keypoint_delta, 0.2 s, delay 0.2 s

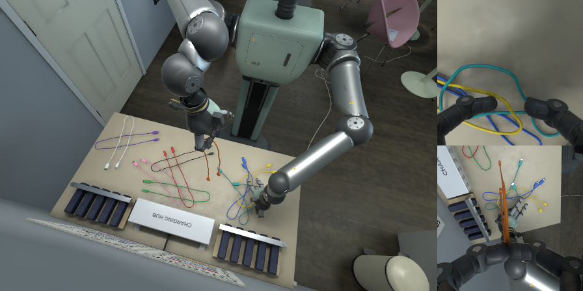R 5 498 281, 25 97 -3, 41 -8 91, 0, tips 0 -10 129, 23 88 140, 0 5 131, -23 88 139. L 214 933 193, -7 100 7, 10 7 -99, 26, tips 0 24 130, 23 -103 129, 0 -21 131, -23 -103 129. Base. Camera 966, 4 89 46, 100 -5 0

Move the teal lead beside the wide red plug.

R500500500t500502498i500500500m500496497r500500500 L500483500499500504500501496t500499500i500499500m500500500r500500500 B500500500
